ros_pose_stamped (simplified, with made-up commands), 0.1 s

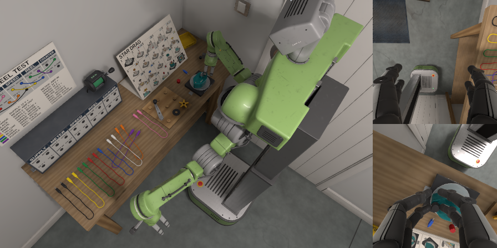R 448 -267 83, 1 0 -100, -43 90 -1, 10, tips 18 -13 146, 18 13 146, -18 17 147, -18 -15 147. L 151 567 190, 1 -1 -100, 100 0 1, 126, tips 18 74 147, 18 -74 147, -18 -74 147, -18 74 147. Base. Camera -26 639 1309, 26 -39 -88, -79 -62 4
right_pose: {position: {x: 0.4481, y: -0.2668, z: 0.0834}, orientation: {x: -0.222, y: 0.975, z: -0.003, w: 0.003}}
right_gripper: {position: 0.0102}
right_thumb: {thumb_x: 0.0182, thumb_y: -0.0128, thumb_z: 0.1463}
right_index: {index_x: 0.0184, index_y: 0.0134, index_z: 0.1464}
right_middle: {middle_x: -0.0184, middle_y: 0.0168, middle_z: 0.1471}
right_ring: {ring_x: -0.0184, ring_y: -0.0152, ring_z: 0.1468}
left_pose: {position: {x: 0.1507, y: 0.5668, z: 0.1900}, orientation: {x: 0.707, y: 0.708, z: 0.001, w: 0.005}}
left_gripper: {position: 0.1261}
left_thumb: {thumb_x: 0.0184, thumb_y: 0.0740, thumb_z: 0.1466}
left_index: {index_x: 0.0184, index_y: -0.0741, index_z: 0.1465}
left_middle: {middle_x: -0.0184, middle_y: -0.0741, middle_z: 0.1465}
left_ring: {ring_x: -0.0184, ring_y: 0.0741, ring_z: 0.1465}
base: {forward: 0.0000, left: 0.0000, turn_left: 0.000}

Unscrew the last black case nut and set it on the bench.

right_pose: {position: {x: 0.4507, y: -0.2696, z: 0.0831}, orientation: {x: -0.316, y: 0.949, z: -0.003, w: 0.002}}
right_gripper: {position: 0.0049}
right_thumb: {thumb_x: 0.0182, thumb_y: -0.0094, thumb_z: 0.1448}
right_index: {index_x: 0.0184, index_y: 0.0069, index_z: 0.1439}
right_middle: {middle_x: -0.0184, middle_y: 0.0078, middle_z: 0.1441}
right_ring: {ring_x: -0.0184, ring_y: -0.0077, ring_z: 0.1438}
left_pose: {position: {x: 0.1509, y: 0.5666, z: 0.1900}, orientation: {x: 0.707, y: 0.708, z: 0.001, w: 0.005}}
